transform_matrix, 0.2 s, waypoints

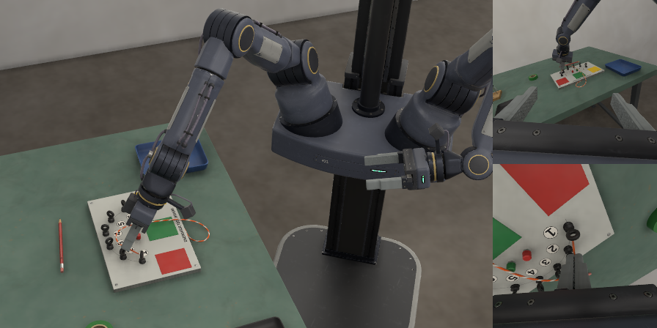R 613 -450 907, 34 -36 -87, 94 13 31, 0. L 419 51 1074, 19 -96 -18, -96 -14 -25, 110. Camera 1802 107 2233, -74 -18 -64, -25 97 2
right matrix: -0.004 0.941 0.337 0.613 0.923 0.134 -0.362 -0.450 -0.386 0.310 -0.869 0.907; gripper: 0.000
left matrix: -0.220 -0.957 0.188 0.419 -0.223 -0.139 -0.965 0.051 0.950 -0.254 -0.183 1.074; gripper: 0.110

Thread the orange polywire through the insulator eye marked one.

right matrix: 0.005 0.942 0.336 0.613 0.926 0.123 -0.358 -0.440 -0.378 0.313 -0.871 0.905
left matrix: -0.221 -0.957 0.189 0.419 -0.222 -0.139 -0.965 0.051 0.950 -0.255 -0.182 1.074
